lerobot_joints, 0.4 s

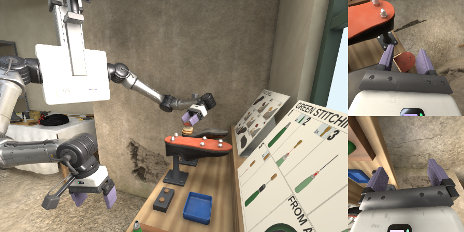R joints 47 18 -53 77 51 -90 95, 576 -95 102, 2 14 -99, -79 -61 -10, 94. L joints 25 50 -9 80 109 -104 95, 476 409 240, -11 -83 -54, -99 13 0, 54. Torso joints 395. Base. Camera 1036 -186 456, -73 64 -23, 66 75 0
{"right_j1.pos": 46.9, "right_j2.pos": 17.7, "right_j3.pos": -53.3, "right_j4.pos": 76.9, "right_j5.pos": 51.0, "right_j6.pos": -90.3, "right_j7.pos": 95.1, "right_grip.pos": 100, "left_j1.pos": 25.5, "left_j2.pos": 50.0, "left_j3.pos": -9.1, "left_j4.pos": 79.9, "left_j5.pos": 109.2, "left_j6.pos": -104.4, "left_j7.pos": 95.4, "left_grip.pos": 57, "t1.pos": 394.5, "forward.pos": 0.0, "left.pos": 0.0, "turn_left.pos": 0.0}

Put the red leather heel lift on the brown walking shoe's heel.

{"right_j1.pos": 46.9, "right_j2.pos": 17.7, "right_j3.pos": -53.3, "right_j4.pos": 76.9, "right_j5.pos": 51.0, "right_j6.pos": -90.3, "right_j7.pos": 95.1, "right_grip.pos": 100, "left_j1.pos": 27.4, "left_j2.pos": 50.3, "left_j3.pos": -12.0, "left_j4.pos": 78.1, "left_j5.pos": 110.5, "left_j6.pos": -105.1, "left_j7.pos": 93.3, "left_grip.pos": 47, "t1.pos": 394.4, "forward.pos": -0.2, "left.pos": -0.1, "turn_left.pos": 0.0}
